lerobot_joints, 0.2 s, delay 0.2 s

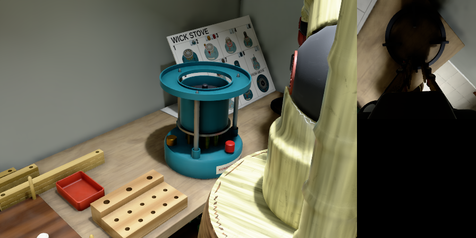R joints 66 49 25 61 0 45 -16, 322 -661 28, 0 0 -100, -77 -64 0, 22. Torso joints 273. Camera -80 435 564, 57 -68 -46, -77 -64 -1
{"j1.pos": 66.2, "j2.pos": 49.0, "j3.pos": 25.1, "j4.pos": 60.8, "j5.pos": 0.0, "j6.pos": 44.8, "j7.pos": -16.1, "grip.pos": 17, "t1.pos": 272.9}

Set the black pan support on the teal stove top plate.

{"j1.pos": 66.2, "j2.pos": 48.9, "j3.pos": 25.2, "j4.pos": 60.9, "j5.pos": 0.0, "j6.pos": 44.6, "j7.pos": -16.1, "grip.pos": 0, "t1.pos": 273.0}
